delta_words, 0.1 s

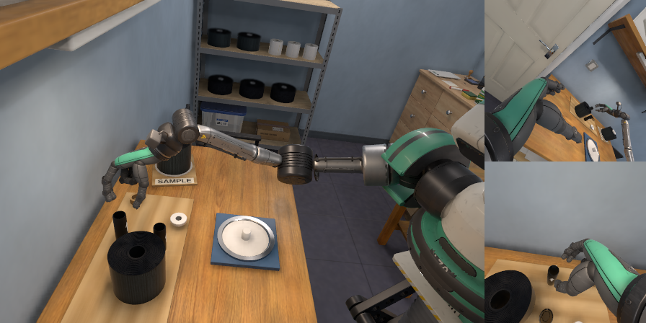R -208 499 536, -11 92 -39, -96 -1 27, 48, tips 15 15 124, 24 78 125, 6 79 125, -10 40 66, -21 39 59. L 245 371 29, -48 11 87, 87 -10 49, 96, tips 15 12 123, 21 -106 124, 4 -106 125, -13 -107 122, -28 -104 102. Base. Camera 639, 7 56 83, 99 -12 0

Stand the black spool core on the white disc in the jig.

R left 6 down 19 near 12 tipaway 0 close 7t500504500i500495500m500496500r500500500l500500500 L right 0 B500500500
